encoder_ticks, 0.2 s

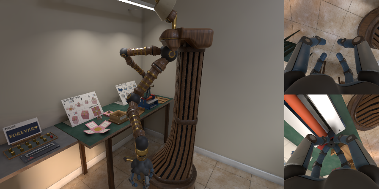R joints 3 92 145 128 -49 -48 147, 311 -478 153, 0 -1 -100, 38 92 -1, 24, tips 0 -22 178, 22 0 177, 1 21 178, -22 0 178. L joints 16 41 101 81 -42 -76 13, 257 739 -3, 0 0 -100, 52 -86 0, 59, tips 0 40 179, 39 0 179, 0 -39 179, -39 0 179. Torso joints 575. Base. Camera 190 1549 826, 8 -95 -30, -100 -8 0
2077,3090,3699,3502,1488,1499,3716,24,0,-22,178,22,0,177,1,21,178,-22,0,178,2225,2519,3201,2970,1571,1183,2196,59,0,40,179,39,0,179,0,-39,179,-39,0,179,575,0,0,2048

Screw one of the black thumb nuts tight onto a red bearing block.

2098,3106,3710,3501,1480,1516,3764,26,0,-24,177,24,0,176,1,23,177,-22,0,178,2224,2519,3201,2969,1571,1184,2197,59,0,40,178,40,0,178,0,-39,178,-40,0,178,575,0,0,2048
